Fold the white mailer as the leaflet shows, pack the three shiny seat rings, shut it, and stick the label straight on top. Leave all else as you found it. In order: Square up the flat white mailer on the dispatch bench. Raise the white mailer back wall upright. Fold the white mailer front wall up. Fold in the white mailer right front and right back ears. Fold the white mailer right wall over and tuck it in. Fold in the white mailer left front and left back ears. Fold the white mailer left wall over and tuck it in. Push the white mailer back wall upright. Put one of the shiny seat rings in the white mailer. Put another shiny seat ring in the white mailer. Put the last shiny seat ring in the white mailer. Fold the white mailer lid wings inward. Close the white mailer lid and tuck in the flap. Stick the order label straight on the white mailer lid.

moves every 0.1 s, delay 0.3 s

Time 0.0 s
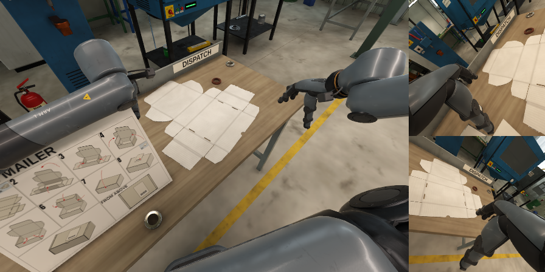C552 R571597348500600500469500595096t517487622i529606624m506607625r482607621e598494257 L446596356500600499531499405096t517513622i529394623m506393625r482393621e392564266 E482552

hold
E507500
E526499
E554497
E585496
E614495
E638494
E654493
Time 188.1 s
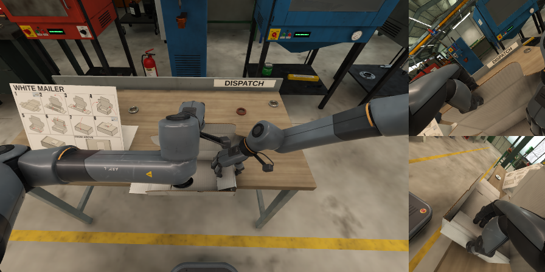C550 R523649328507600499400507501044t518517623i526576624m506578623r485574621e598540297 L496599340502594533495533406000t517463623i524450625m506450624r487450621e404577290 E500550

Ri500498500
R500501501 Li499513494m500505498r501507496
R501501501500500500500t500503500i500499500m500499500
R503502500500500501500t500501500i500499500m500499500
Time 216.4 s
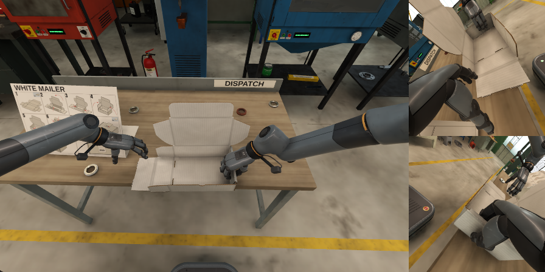C550 R530657330501600501400501491007t517538622i525562624m506561623r486560620e599545297 L426653347500600498404500471096t517513622i529394623m506393624r482393621e382567266 E500550

R505495500498500519500 L501499500
R505494500498500518500
R503495500499500512500t501517493i499484494m500494497r500496499
R500497500500500506500
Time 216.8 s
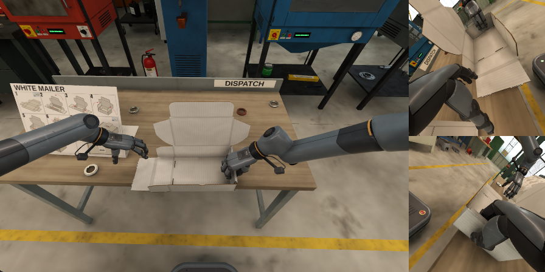C550 R530656330491600500401491491007t517538622i525562624m506561623r486560620e604549293 L426653346500600498404500470096t517513622i529394623m506393624r482393621e382567266 E500550

R498499500
R499500500500500499500
R499503500501500492500 L500500499
R498506499501500485500
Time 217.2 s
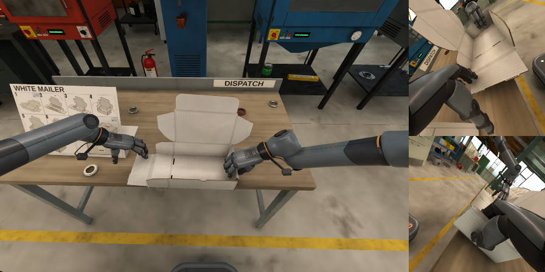C550 R530654330472596498404472491007t517539621i525562624m506562624r486560621e608556288 L426653347500600498404499470096t517513622i529394623m506393624r482393621e382567266 E500550

R496507500502500482500
R496506500502500482500
R498504500501500488500
hold
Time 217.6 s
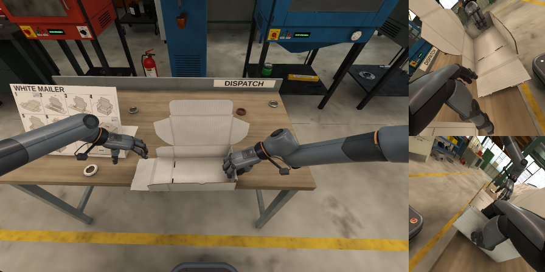C550 R530656330484599499402484491007t517539621i525562624m506562624r486560621e605552291 L426653346500600498404499471096t517513622i529394623m506393624r482393621e381567266 E500550

hold
L502500501
L501500500500501500500
L499500497500508501500
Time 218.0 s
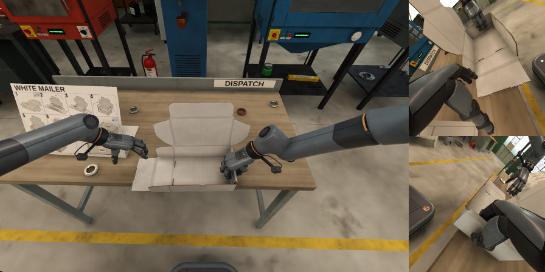C550 R530657330501600501400501491007t517537622i525561624m506560623r486559620e599546297 L426653346500600498404500470096t517513622i529394623m506393624r482393621e382567266 E500550

L499499492500515502500
L502499490501517502500
L505500489501515502500
L512502486500510502500
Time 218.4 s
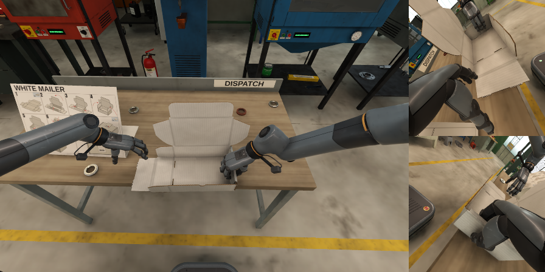C550 R530657330501600501400501491007t517537622i525561624m506560623r486559620e599546297 L426653345499600498402499478096t517513622i529394623m506393624r482393621e382567267 E500550

L520503484500505502500
L525504484500502503500
Rm500496499 L528505485e500498501
L530506490500500502500
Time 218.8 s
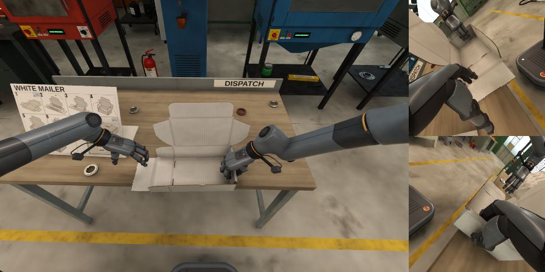C550 R530657330501600501400501491007t517537622i525561624m506560623r486559620e599546297 L428653341496600500400496496096t517513622i529394623m506393624r482393621e382567267 E500550

L531506495
L532507498499500501500
L530508499
L521509500
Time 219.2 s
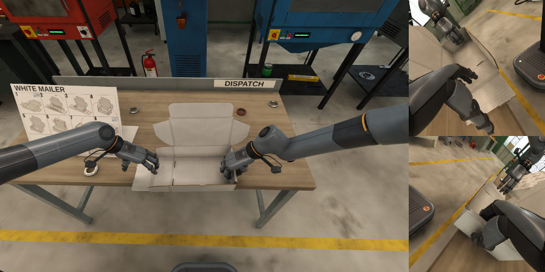C550 R530657330501600501400501491007t517537622i525561624m506561623r486559620e599546297 L439655335493600500400493498096t517513622i529394623m506393624r482393621e382567267 E500550

L509511500
R502502500499500505500 L501509500
R503502500499500510500 L499506500
R503501500498500513500 L499505500500500501500m500499501
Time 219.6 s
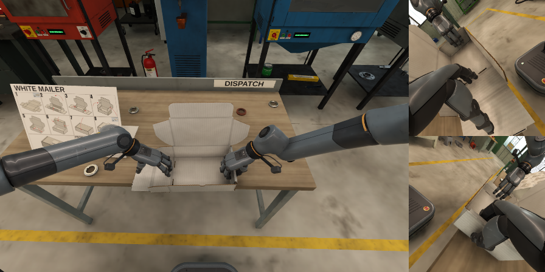C550 R529657330501600501400501491007t517537622i525561624m506561623r486559620e599546297 L451659334492600499400492498096t517513622i529394623m506393624r482393621e385572271 E500550

R504501500498500515500
R504500501498500517500
R504500501498500517500 L499505500m500498501
R503499501499500515500
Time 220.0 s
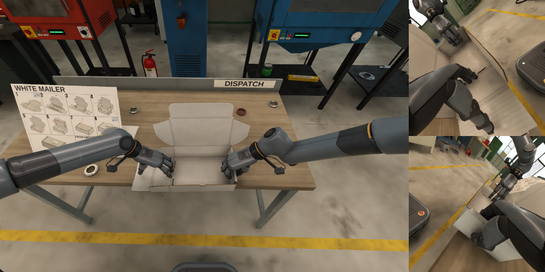C550 R530657330490599500401490491007t517538622i525561624m506561623r486559620e604551294 L452660334493600500400493498096t517513622i529394623m506394624r482393621e386573271 E500550

R502499501499501512500t502516494r500495498
R501499501499501508500
R501500501 Lm500497500
hold
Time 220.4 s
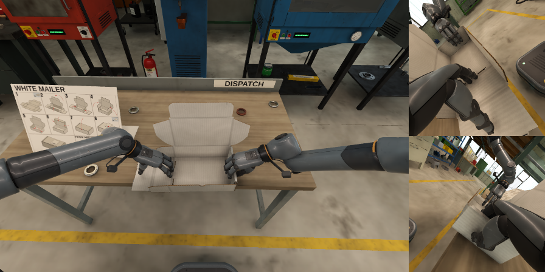C550 R530657330467594497406467491007t517539621i525562624m506562624r486561621e608561288 L452660334493600500400493498096t517513622i529394623m506394625r482393621e386573271 E500550

hold
hold
hold
Lm500497501
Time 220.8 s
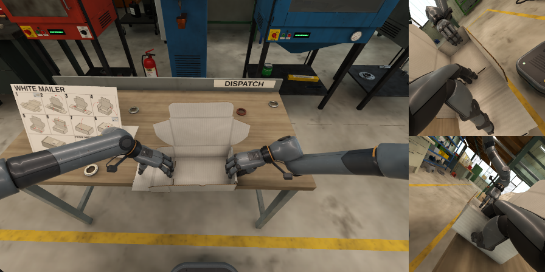C550 R530657330462592497408462492007t516538621i525562624m506562624r486561621e609563286 L452660334493600500400493498096t517513622i529394623m506393624r482393621e386573271 E500550

R500499501
hold
L499505500m500497500
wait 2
R499500501501499494500
R498501501501499486500 Lm500497500
R497501501501500482500t502515495i499484493m500494497r500494498
R496502500502500482500 L498505500m500496500
R496503500502500482500
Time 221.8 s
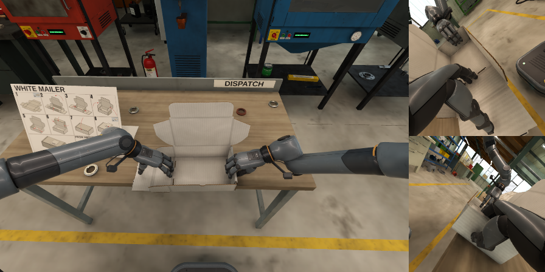C550 R530657330468595498406468491007t517538621i525562624m506561624r486560621e608559289 L452660334493600500400493498096t517513622i529394623m506393625r482393621e386573271 E500550

R497504500501500482500t503518494i499486495m500497499r500496499 Lm500497500
R497506501501500482500
R497507500501500482500t503520492i499488495r500498499
R498508500501500484500 Lm500498500
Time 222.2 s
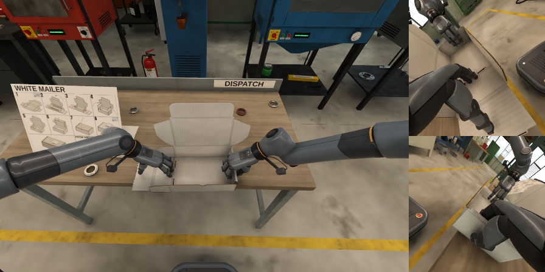C550 R530657331492600500401492491007t516536622i525560623m506559623r486558620e603551294 L452660335493600500400493498096t517513622i529394623m506392625r482393621e386573271 E500550

R500509501501500487500
R501508501500500492500
Rt502523491i500490497r499500500 L500505500m500499500
hold
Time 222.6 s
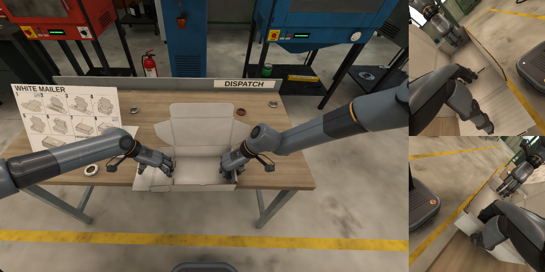C550 R529657331519598502402519491007t517534623i525558622m506558622r487556619e587537304 L452660335493600500400493498096t517513622i529394623m506392625r482393621e386573271 E500550

hold
Lm500499500
Lm500499500
R503507501500500500500t502519493i500492498m500501500r499500501 L500503500m500500501
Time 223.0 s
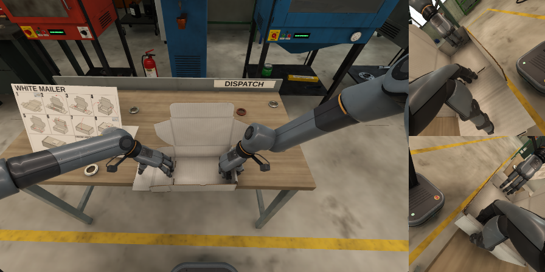C550 R529657331523597503403523492007t517534623i525558622m506558622r487556619e585536305 L452660335493600500400493498096t517513622i529394623m506392624r482393621e386573271 E500550

R503505501499500504500t502514496i500496499m500502501r499501501 L500494500499500501500m500500501
R503504501499499509500t501510497i500498500m500503501r499501501 L501484500499499500500
R502503500499499511500t501508498i500499500 L505477500500493498500m500501500
R501502500499500510500t500506499i500500501 L509477497501487496500
R500502500499500509500t500504499 L511478496501484495500
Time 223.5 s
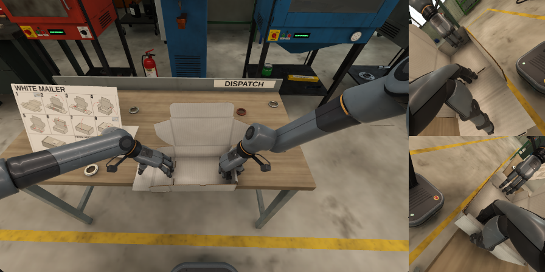C550 R530657331521598502403521492008t517534623i525559622m506559622r487557620e587537304 L452660334493600500400493498096t517513622i529394623m506392625r482393621e386573271 E500550

R500501500499500509500i500499500 L511480496501483495500e491486489
R501501500i500498500m500500501e509508494 L512481496501484495500
L515483495501484496500
Rt500503500 L520486494501483496500
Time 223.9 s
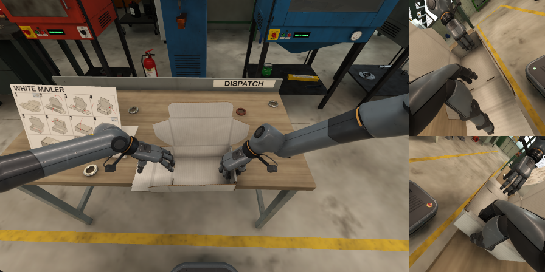C550 R529657330507600501401507491010t517535623i525561624m506561623r486558621e596544299 L455650333498600500402498481096t517513622i529394623m506393625r482393621e381568266 E500550

R500502500500500501500t500502500 L523489492501483496500
R501501500 L526490492502484497500
Rt501504499m500499500 L527492491502484497500
L527493491502483497500
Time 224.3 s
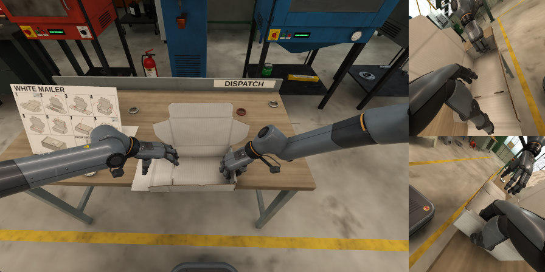C550 R529657330502600501400502491010t517535623i525561624m506562624r486559621e599546297 L463642331504600502411505455096t517513622i529394623m506393625r482393621e379566261 E500550

L527493492502483498500
L526492492503483498500
L525493493503483498500
L524497494502483498500
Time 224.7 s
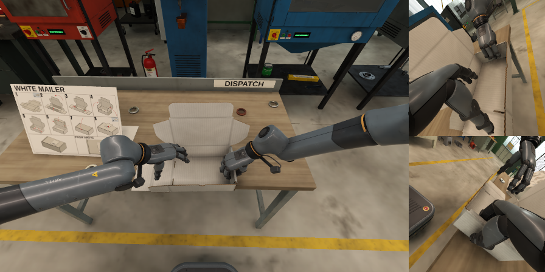C550 R529657330501600501400501491010t517535623i525561624m506561624r486559621e599546297 L473639327507600505423509437096t517513622i529394623m506393625r482393621e381575257 E500550

L522500495502483498500
L520503496502483499500
L519505497502483499500
L517507498502484499500e528527499
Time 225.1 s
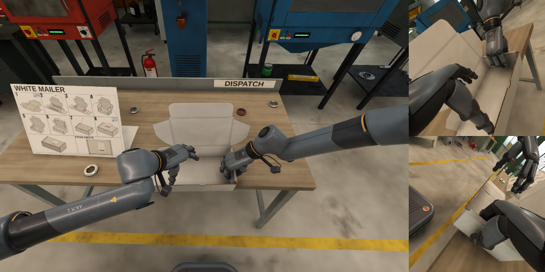C550 R529657330501600501400501491010t517535623i525561624m506561624r486559621e599546297 L484636325508599511441513420096t517513622i529394623m506393625r482393621e389593253 E500550

L516511499501485500500e527523499
R500501500 L514519500501488500500e525519497
L511526502501491500500e520514496
L505520506500495500500
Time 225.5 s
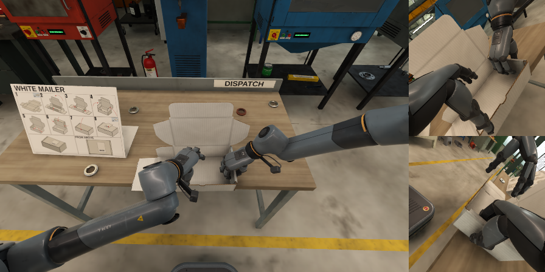C550 R529657330501600501400501491010t517535623i525561624m506561624r486559621e599546297 L493638323506599515466517407096t517513622i529394623m506393625r482393621e404608251 E500550

L501508510500498500500
L499501511
L499500509
L500500506
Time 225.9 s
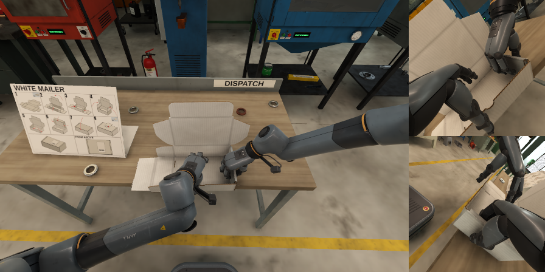C550 R529657330501600501400501491010t517535623i525561624m506561624r486559621e599546297 L497646324504599517477517404096t517513622i529394623m506393625r482393621e410612250 E500550

L500500505
Rt499504499
L501500501
hold
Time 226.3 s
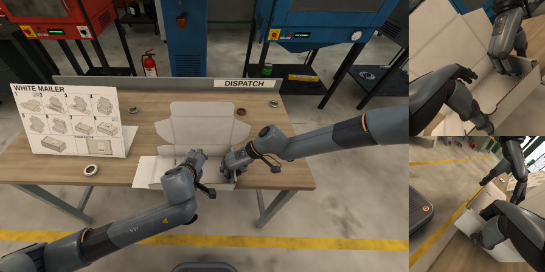C550 R529657330501600501400501491010t517535623i525561624m506561624r486558621e599546297 L497646328504599517477517404096t517514622i529394623m506393625r482393621e411612252 E500550

hold
L497509494495499501500t500498501
L494517489490497502500
L495520489489497503500t500499500
